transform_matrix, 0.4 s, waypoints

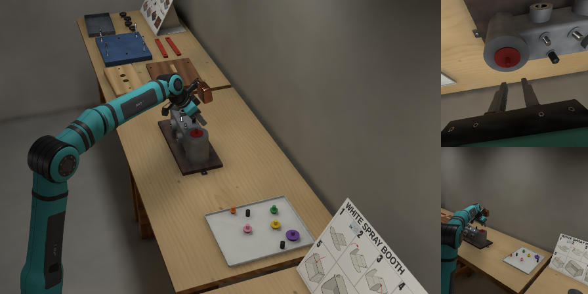R 821 366 1014, 56 -1 -83, 2 100 0, 30. Camera 108 -1276 2167, 35 73 -58, 90 -44 0
matrix: -0.829 0.017 0.559 0.821 0.015 1.000 -0.008 0.366 -0.559 0.001 -0.829 1.014; gripper: 0.030

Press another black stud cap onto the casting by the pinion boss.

matrix: -0.826 0.101 0.554 0.829 0.081 0.995 -0.060 0.202 -0.558 -0.004 -0.830 0.991
